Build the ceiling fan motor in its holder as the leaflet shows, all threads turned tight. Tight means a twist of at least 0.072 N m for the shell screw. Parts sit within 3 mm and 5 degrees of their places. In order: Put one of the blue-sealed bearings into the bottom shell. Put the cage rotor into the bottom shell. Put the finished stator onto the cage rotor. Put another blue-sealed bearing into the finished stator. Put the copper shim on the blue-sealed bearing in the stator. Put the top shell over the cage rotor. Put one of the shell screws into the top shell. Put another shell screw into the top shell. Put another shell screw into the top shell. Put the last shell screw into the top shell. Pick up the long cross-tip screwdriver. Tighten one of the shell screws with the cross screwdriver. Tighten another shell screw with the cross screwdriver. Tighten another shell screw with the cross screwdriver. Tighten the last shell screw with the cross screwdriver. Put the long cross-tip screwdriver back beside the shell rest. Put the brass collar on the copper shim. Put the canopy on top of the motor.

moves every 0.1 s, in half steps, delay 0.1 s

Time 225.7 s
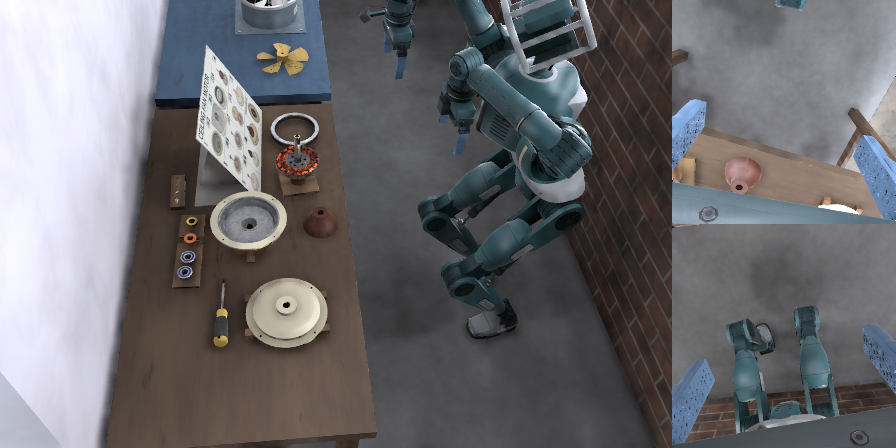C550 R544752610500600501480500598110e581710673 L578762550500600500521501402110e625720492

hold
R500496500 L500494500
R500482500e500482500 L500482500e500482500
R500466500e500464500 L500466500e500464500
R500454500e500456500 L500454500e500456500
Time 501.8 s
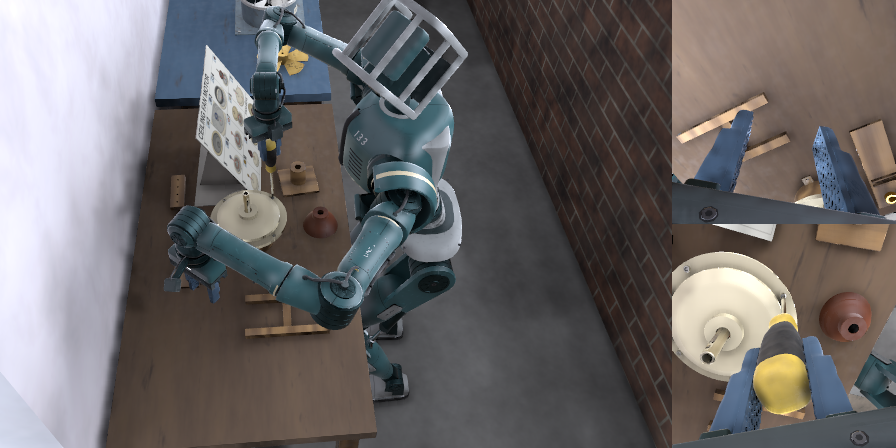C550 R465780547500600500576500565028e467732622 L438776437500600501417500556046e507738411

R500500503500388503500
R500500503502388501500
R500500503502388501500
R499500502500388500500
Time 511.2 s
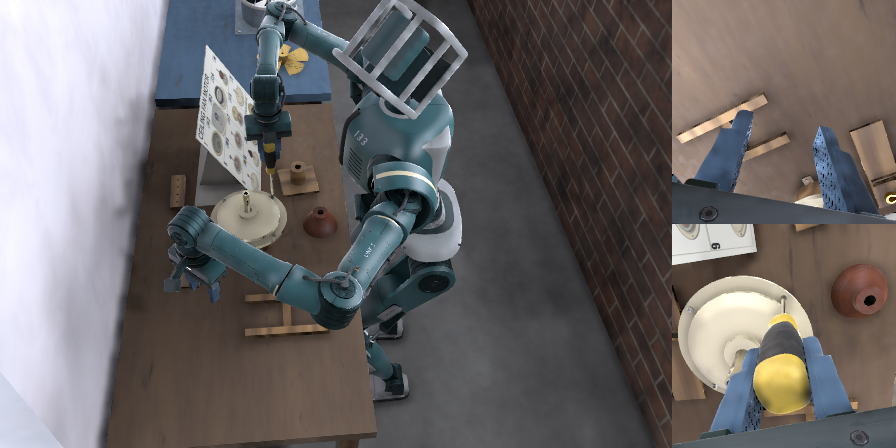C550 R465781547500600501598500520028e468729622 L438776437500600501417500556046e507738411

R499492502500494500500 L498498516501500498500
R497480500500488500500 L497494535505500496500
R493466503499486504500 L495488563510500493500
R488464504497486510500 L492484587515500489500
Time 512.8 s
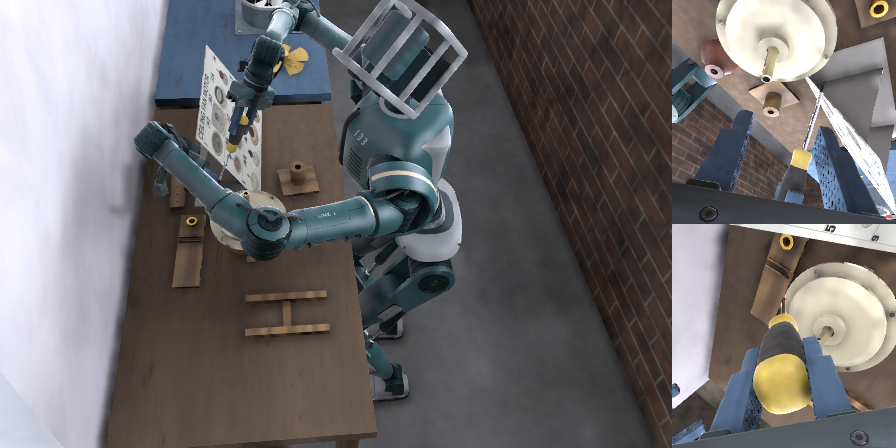C550 R443765552463586465563551558028e477733641 L429761515530585544417501556046e472733445

R472484505484480516500 L488480602518500488500
R472484505482480514500 L489482595516500487500
R477484505484482513500 L492486570513500492500
R479488505485484511500 L496490544508500496500
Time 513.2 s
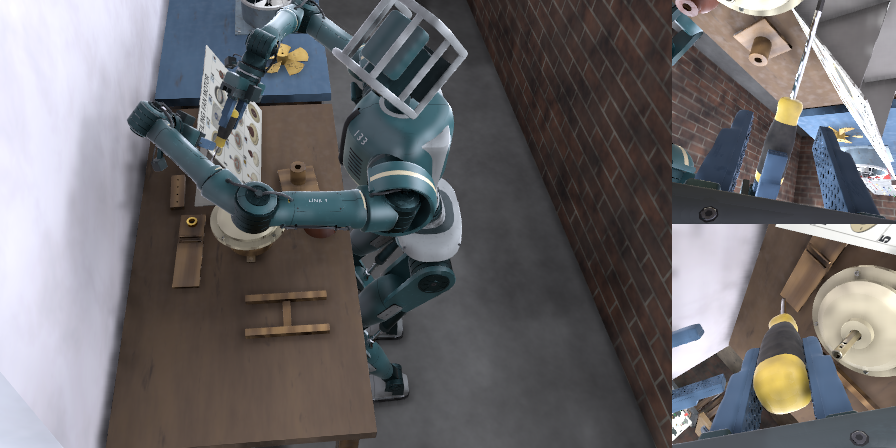C550 R437761553460576448547565560028e482740648 L426757537537575554417501556046e466734462

R489492502 L499496519
hold
L498500499
hold
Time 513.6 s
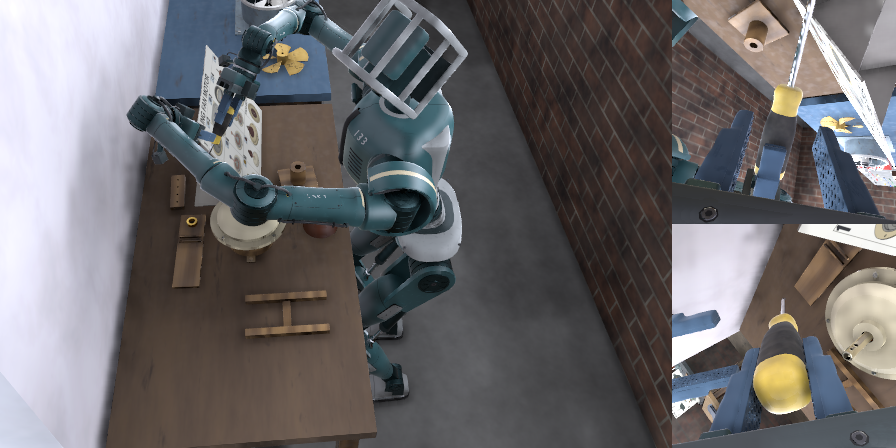C550 R435760553461572442541570559028e484743651 L426756541538574556417500556046e464735467

hold
L504506505
L509514511
R500500500499500502500 L513524516
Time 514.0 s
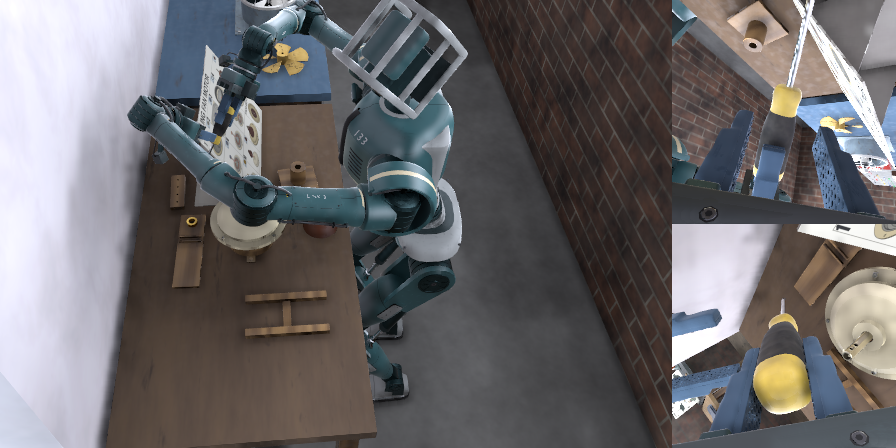C550 R435760553461572443541570559028e484743651 L426757541538574556417500556046e464735467

L517530522
L517532524502500501500
L517530524
L515524520
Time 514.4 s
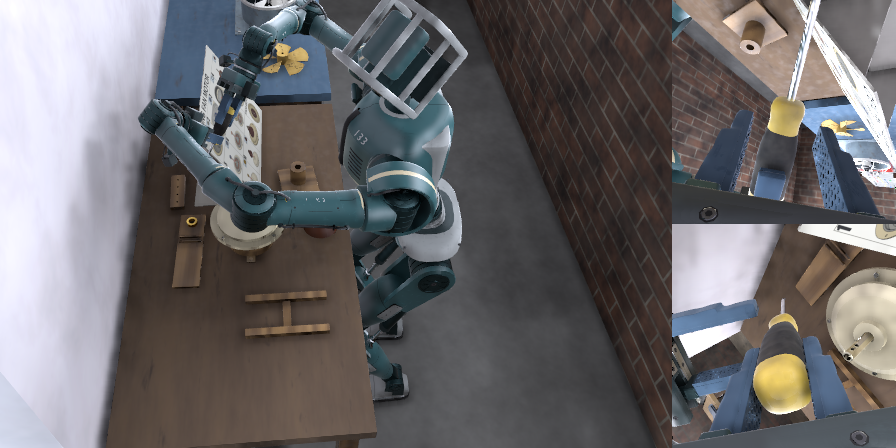C550 R435760553460571442541570558028e484743651 L429763546538574556417500556046e464738466

L510516514
L505508506
hold
hold
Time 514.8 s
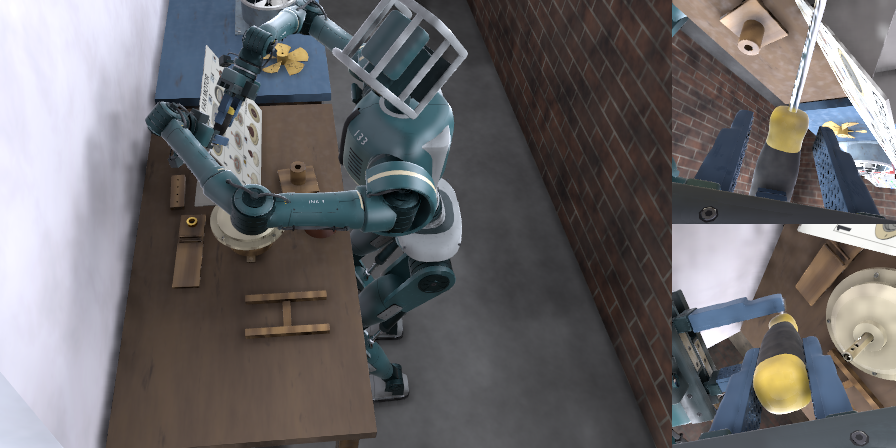C550 R435760553460571442541570558028e484743651 L432767549538574556417499556046e464740466

L500500500500498500460
L500500500500498500460
L500500500500500500460
L500500500500500500465
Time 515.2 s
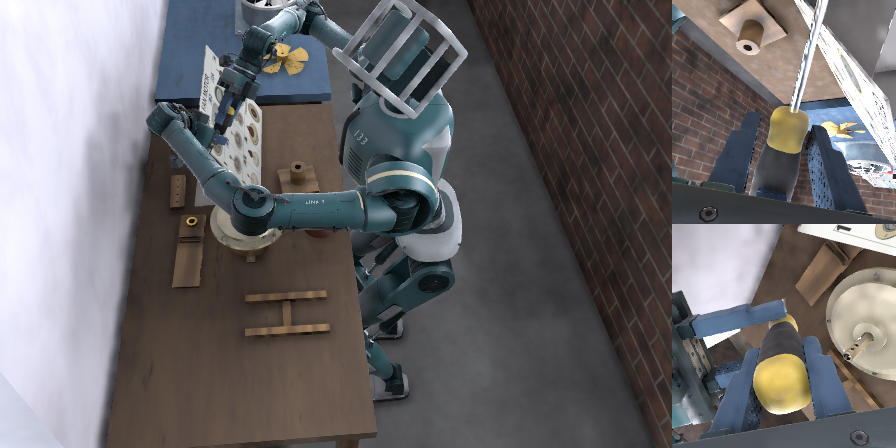C550 R435760553460571442541570558028e484743651 L431767549537574556417499556031e464740465

hold
hold
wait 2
R499498502500500500521
hold
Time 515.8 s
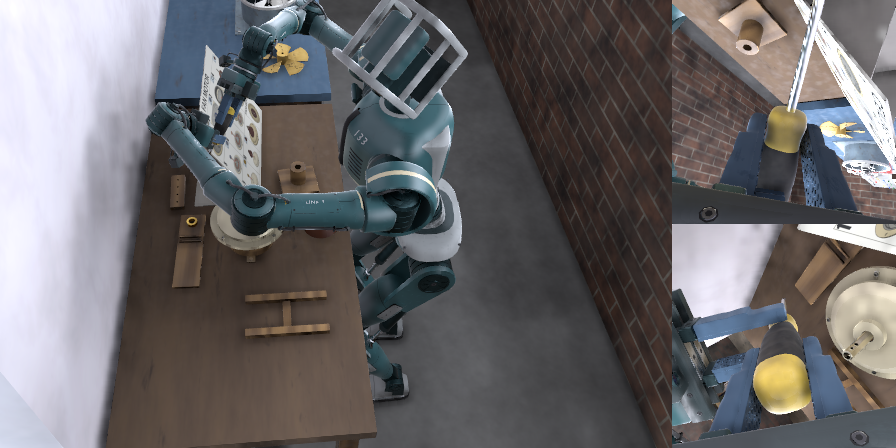C550 R436760553461571442541570558028e484743651 L431767549537574557417499555026e464740465

L500500500500502500500
hold
hold
hold
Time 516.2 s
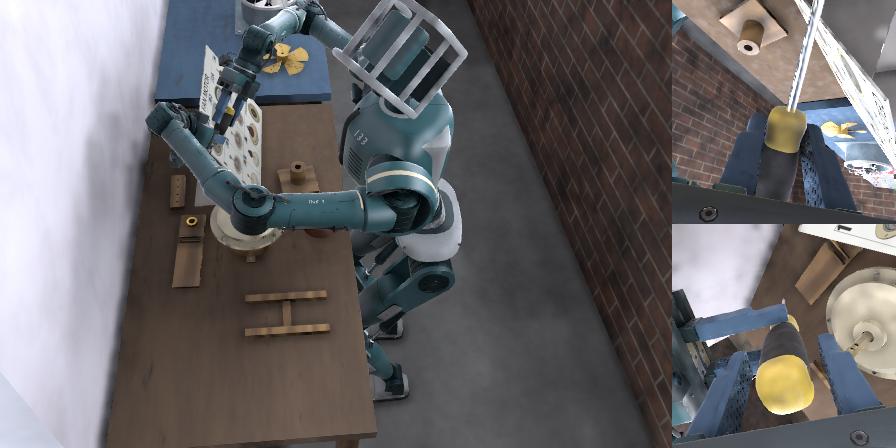C550 R435760553461571442541570558049e484743651 L431767549538574556417500556026e464740466

R503496502
R507490507
R514478518
R521464530
R525454537
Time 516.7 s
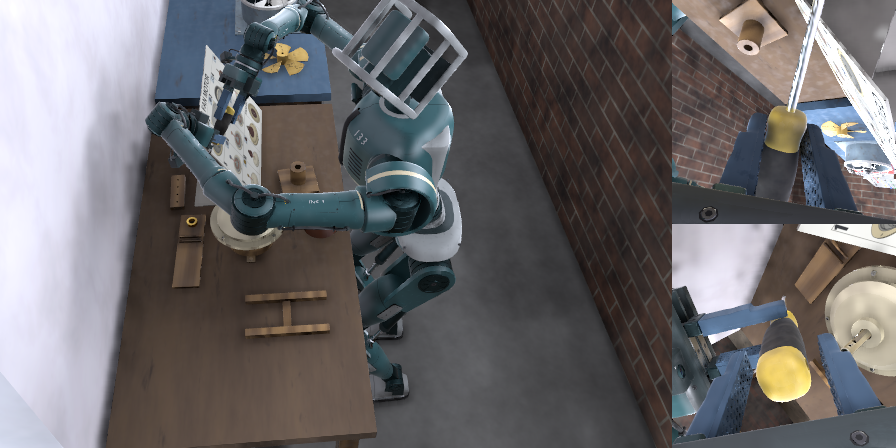C550 R437757555461571442541570558049e486742653 L431767549538574556417500556026e464740466

R525452537e530480519
R522462531 L500504493499504502500
R517474522 L502512484496512502500
R509486511 L504524466495524504500
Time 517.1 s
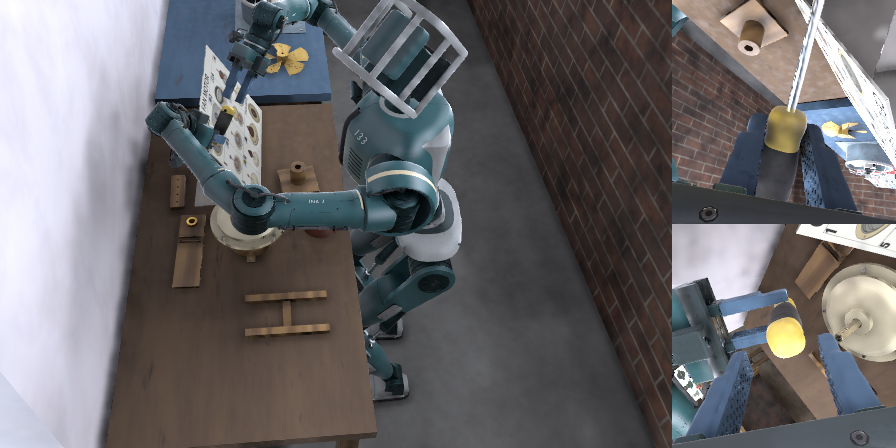C550 R442748563460571442541570558049e493739657 L432767548538574556418499557026e464740466

R502494504 L507540446491540509500
L507550431489552512500
R500500500 L508554427491556513500
L508548434491552513500
